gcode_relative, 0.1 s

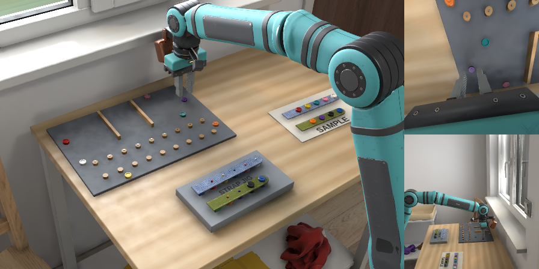R 833 -193 45, 0 0 -100, 30 95 0, 25. Base. Camera 91 809 923, 43 -64 -64, -81 -59 4

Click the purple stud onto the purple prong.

G91 G1 X0.1 Y0.0 Z-4.8
